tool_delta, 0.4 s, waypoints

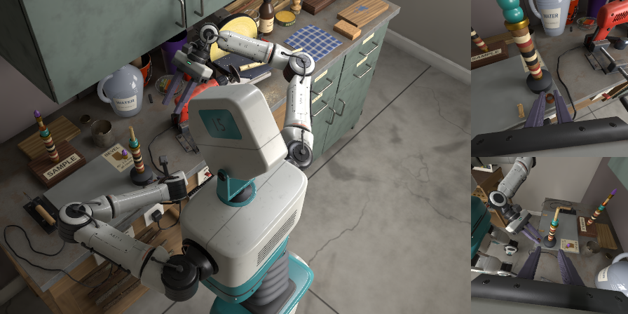R -178 1180 1161, -46 75 -48, -73 0 69, 44. L -239 1394 1012, -36 71 61, 86 -1 51, 22. Base. Camera 1436, 2 78 63, 100 -2 0

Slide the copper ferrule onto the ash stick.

R501500500 L606500396500499500478 B500500500
